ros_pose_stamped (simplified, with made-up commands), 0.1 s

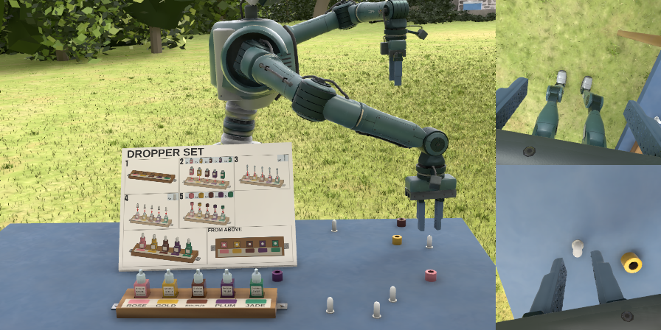R 478 -443 58, 0 0 -100, -99 -17 0, 30. L 461 62 351, 0 0 -100, 0 -100 0, 110. Base. Camera 187 -1943 612, -9 96 -25, 100 8 -4
right_pose: {position: {x: 0.4783, y: -0.4429, z: 0.0585}, orientation: {x: -0.764, y: 0.646, z: -0.002, w: 0.002}}
right_gripper: {position: 0.0295}
left_pose: {position: {x: 0.4606, y: 0.0617, z: 0.3506}, orientation: {x: 1.000, y: 0.000, z: 0.000, w: 0.000}}
left_gripper: {position: 0.1100}
base: {forward: 0.0000, left: 0.0000, turn_left: 0.000}

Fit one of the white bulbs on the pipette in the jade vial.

right_pose: {position: {x: 0.4782, y: -0.4430, z: 0.0545}, orientation: {x: -0.764, y: 0.645, z: -0.002, w: 0.002}}
left_pose: {position: {x: 0.4607, y: 0.0617, z: 0.3505}, orientation: {x: 1.000, y: 0.000, z: 0.000, w: 0.000}}
